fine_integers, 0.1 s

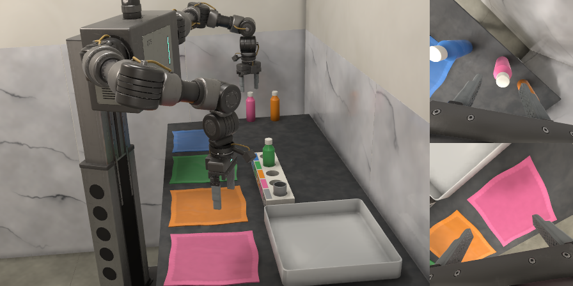R 461 -347 183, 0 0 -100, 0 -100 0, 110. L 235 727 167, 0 0 -100, 64 77 0, 68. Base. Camera 879 -1537 855, -32 87 -38, 94 32 -5
46065,-34714,18343,31411,-7,-21,11000,23536,72700,16654,10595,29539,-28,6843,0,0,0

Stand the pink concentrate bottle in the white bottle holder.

46060,-34739,18342,31413,-6,-16,11000,23498,72652,16401,10594,29547,-14,6843,3,0,-1
